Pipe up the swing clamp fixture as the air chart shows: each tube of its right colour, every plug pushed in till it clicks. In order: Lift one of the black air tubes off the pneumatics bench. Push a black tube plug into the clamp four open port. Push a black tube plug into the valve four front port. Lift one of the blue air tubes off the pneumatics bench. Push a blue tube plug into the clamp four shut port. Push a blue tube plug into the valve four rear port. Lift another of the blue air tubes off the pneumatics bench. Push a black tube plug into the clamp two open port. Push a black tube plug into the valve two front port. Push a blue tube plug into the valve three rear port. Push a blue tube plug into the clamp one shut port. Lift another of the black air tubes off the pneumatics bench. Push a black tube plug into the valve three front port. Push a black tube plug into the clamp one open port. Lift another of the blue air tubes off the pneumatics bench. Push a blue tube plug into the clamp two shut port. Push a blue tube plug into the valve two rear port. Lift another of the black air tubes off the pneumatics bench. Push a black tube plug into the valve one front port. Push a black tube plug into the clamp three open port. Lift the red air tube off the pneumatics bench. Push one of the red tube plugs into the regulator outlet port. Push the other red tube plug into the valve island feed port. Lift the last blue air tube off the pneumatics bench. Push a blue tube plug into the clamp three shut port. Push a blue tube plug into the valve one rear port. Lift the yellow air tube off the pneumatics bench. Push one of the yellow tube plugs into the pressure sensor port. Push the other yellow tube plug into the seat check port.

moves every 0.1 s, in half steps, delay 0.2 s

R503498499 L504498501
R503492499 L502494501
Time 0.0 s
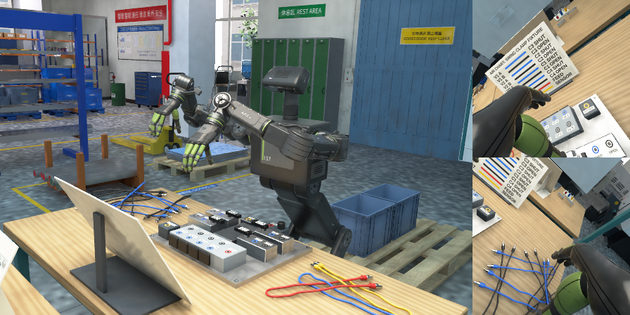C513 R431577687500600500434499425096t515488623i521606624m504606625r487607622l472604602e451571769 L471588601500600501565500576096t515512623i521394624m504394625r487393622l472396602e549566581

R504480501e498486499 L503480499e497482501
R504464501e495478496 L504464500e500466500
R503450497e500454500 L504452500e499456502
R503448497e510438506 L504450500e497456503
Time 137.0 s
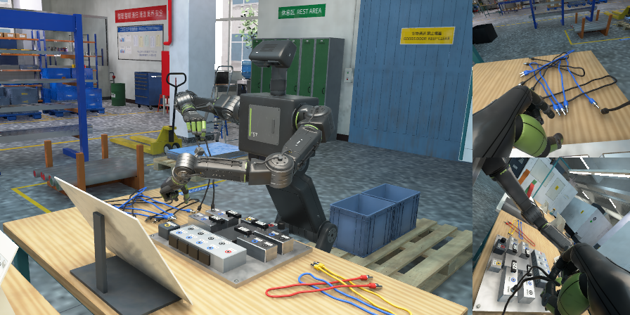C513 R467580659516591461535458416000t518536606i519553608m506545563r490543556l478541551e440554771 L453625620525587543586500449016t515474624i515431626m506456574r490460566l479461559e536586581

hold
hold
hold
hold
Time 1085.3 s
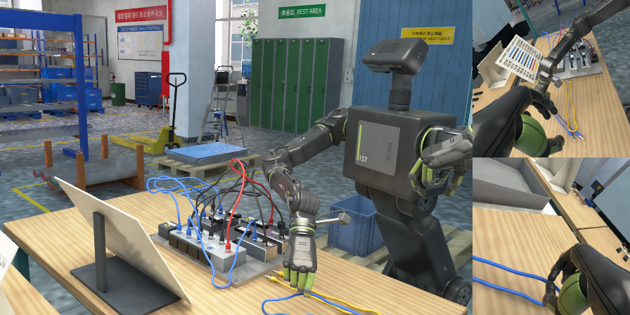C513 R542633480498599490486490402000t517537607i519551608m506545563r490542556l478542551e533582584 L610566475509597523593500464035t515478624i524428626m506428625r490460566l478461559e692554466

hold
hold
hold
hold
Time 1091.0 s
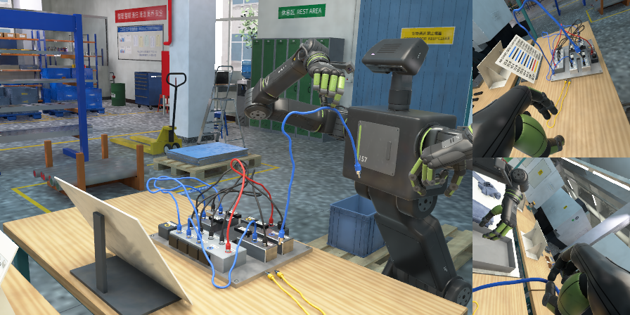C513 R557529513490589455522458412000t517537607i520551608m506545563r490543556l478542551e519537609 L610566475509597523593500464035t515478624i524428626m506428625r490460566l478461559e692554466

hold
hold
hold
hold
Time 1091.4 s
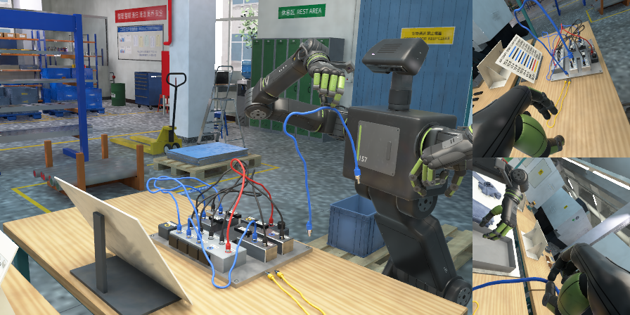C513 R557529513490589455522458412000t517537607i520551608m506545563r490543556l478542551e519537609 L610566475509597523593500464035t515478624i524428626m506428625r490460566l478461559e692554466

hold
hold
hold
hold
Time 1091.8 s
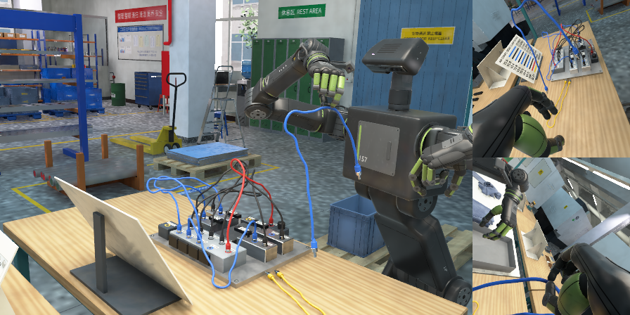C513 R557529513490589455522458412000t517537607i520551608m506545563r490543556l478542551e519537609 L610566475509597523593500464035t515478624i524428626m506428625r490460566l478461559e692554466

hold
hold
hold
hold
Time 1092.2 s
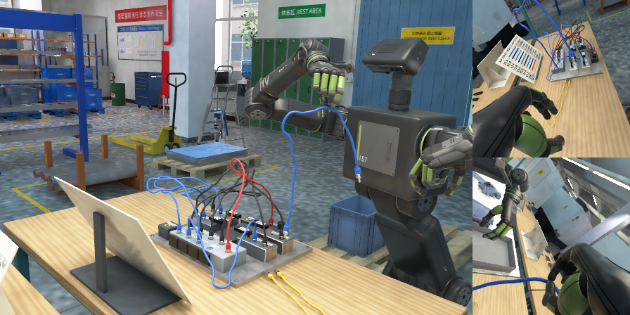C513 R557529513490589455522458412000t517537607i520551608m506545563r490543556l478542551e519537609 L610566475509597523593500464035t515478624i524428626m506428625r490460566l478461559e692554466

hold
hold
hold
hold
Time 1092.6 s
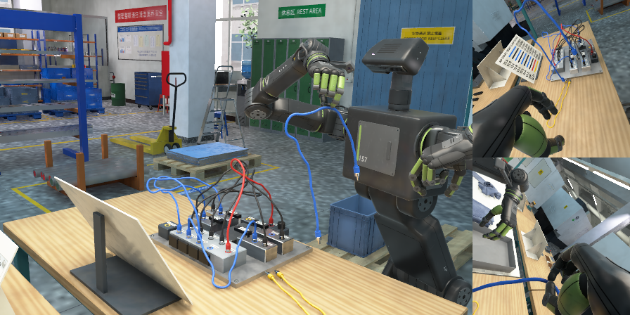C513 R557529513490589455522458412000t517537607i520551608m506545563r490543556l478542551e519537609 L610566475509597523593500464035t515478624i524428626m506428625r490460566l478461559e692554466

hold
hold
hold
hold
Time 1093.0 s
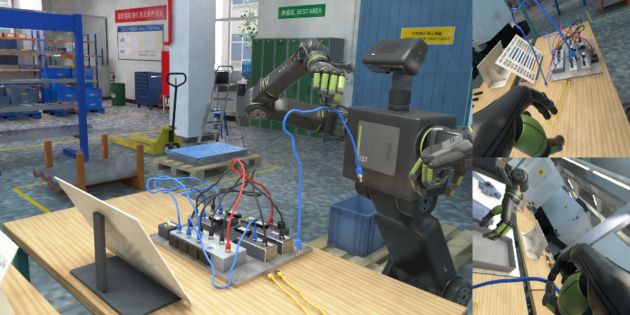C513 R557529513490589455522458412000t517537607i520551608m506545563r490543556l478542551e519537609 L610566475509597523593500464035t515478624i524428626m506428625r490460566l478461559e692554466

hold
hold
hold
hold
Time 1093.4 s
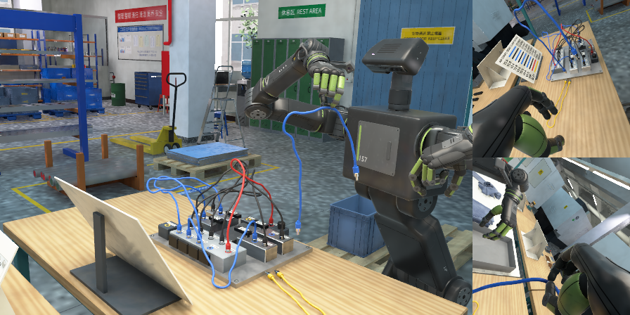C513 R557529513490589455522458412000t517537607i520551608m506545563r490543556l478542551e519537609 L610566475509597523593500464035t515478624i524428626m506428625r490460566l478461559e692554466

hold
hold
hold
hold
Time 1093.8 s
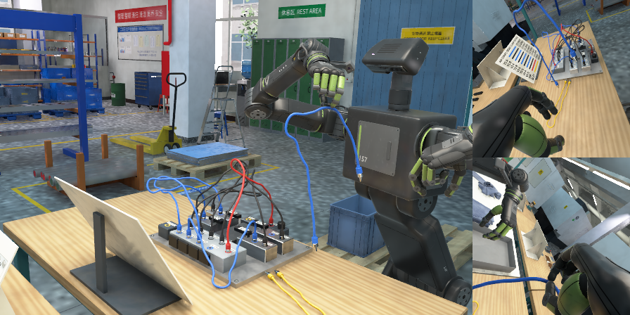C513 R557529513490589455522458412000t517537607i520551608m506545563r490543556l478542551e519537609 L610566475509597523593500464035t515478624i524428626m506428625r490460566l478461559e692554466

hold
hold
hold
hold
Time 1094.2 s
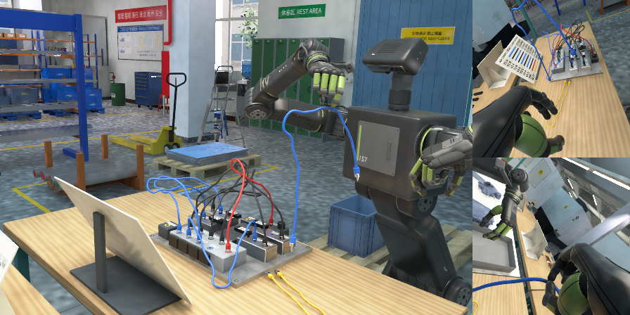C513 R557529513490589455522458412000t517537607i520551608m506545563r490543556l478542551e519537609 L610566475509597523593500464035t515478624i524428626m506428625r490460566l478461559e692554466

hold
hold
hold
hold
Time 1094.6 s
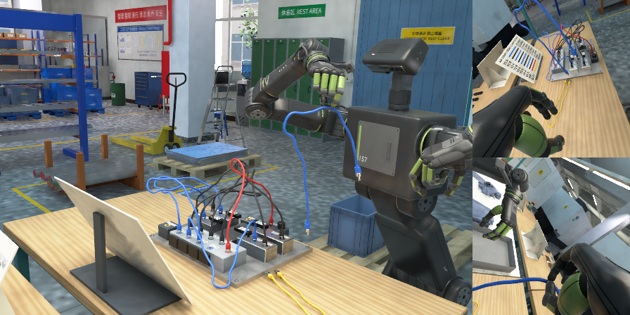C513 R557529513490589455522458412000t517537607i520551608m506545563r490543556l478542551e519537609 L610566475509597523593500464035t515478624i524428626m506428625r490460566l478461559e692554466

hold
hold
hold
hold
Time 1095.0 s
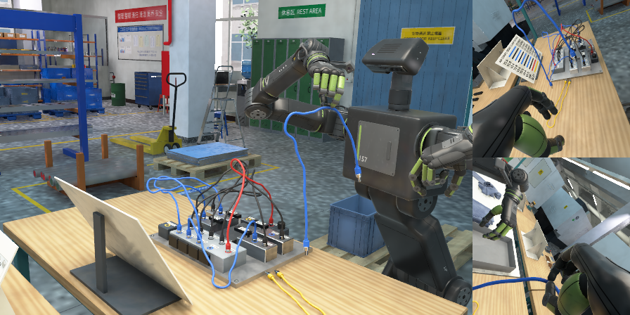C513 R557529513490589455522458412000t517537607i520551608m506545563r490543556l478542551e519537609 L610566475509597523593500464035t515478624i524428626m506428625r490460566l478461559e692554466

hold
hold
hold
hold
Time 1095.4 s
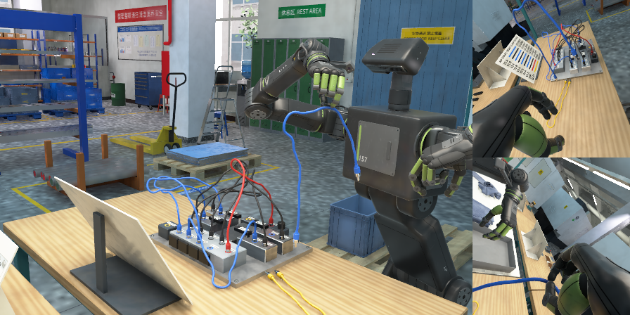C513 R557529513490589455522458412000t517537607i520551608m506545563r490543556l478542551e519537609 L610566475509597523593500464035t515478624i524428626m506428625r490460566l478461559e692554466

hold
hold
hold
hold
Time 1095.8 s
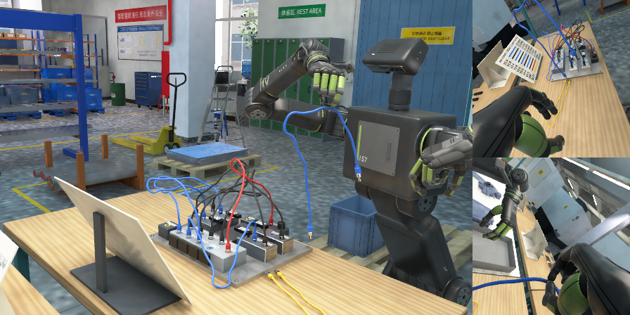C513 R557529513490589455522458412000t517537607i520551608m506545563r490543556l478542551e519537609 L610566475509597523593500464035t515478624i524428626m506428625r490460566l478461559e692554466

hold
hold
hold
hold
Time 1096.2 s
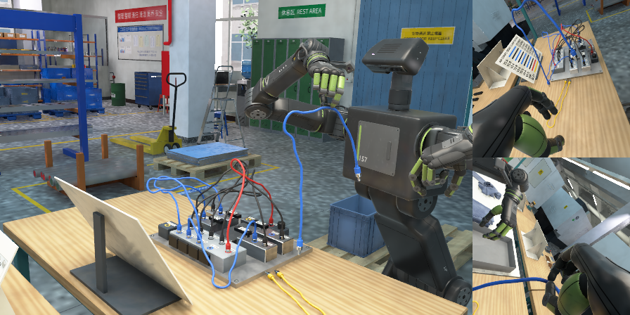C513 R557529513490589455522458412000t517537607i520551608m506545563r490543556l478542551e519537609 L610566475509597523593500464035t515478624i524428626m506428625r490460566l478461559e692554466

hold
hold
hold
hold
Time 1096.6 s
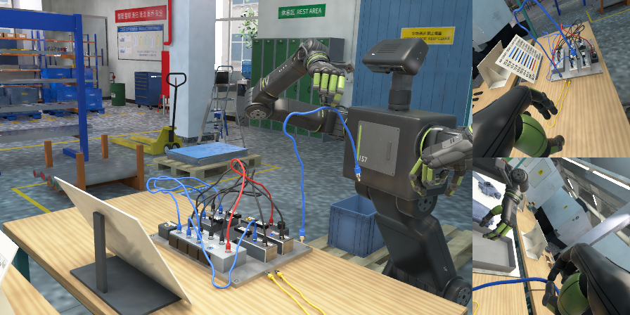C513 R557529513490589455522458412000t517537607i520551608m506545563r490543556l478542551e519537609 L610566475509597523593500464035t515478624i524428626m506428625r490460566l478461559e692554466

hold
hold
hold
hold
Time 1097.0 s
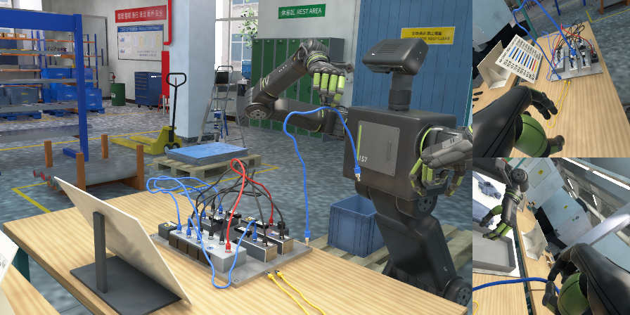C513 R557529513490589455522458412000t517537607i520551608m506545563r490543556l478542551e519537609 L610566475509597523593500464035t515478624i524428626m506428625r490460566l478461559e692554466

hold
hold
hold
hold
